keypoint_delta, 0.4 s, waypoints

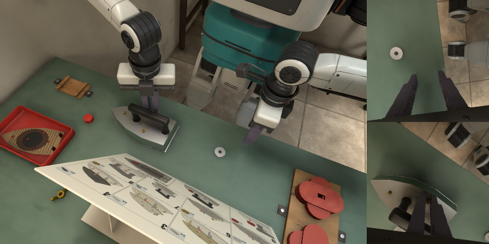R -70 527 350, 0 100 -4, 100 0 2, 10. L 210 527 289, 0 100 0, 41 0 91, 46. Base. Camera 580, 3 86 52, 100 -4 0

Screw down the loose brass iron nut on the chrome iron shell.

R504500499503500512490500490 L500500500 B500500500
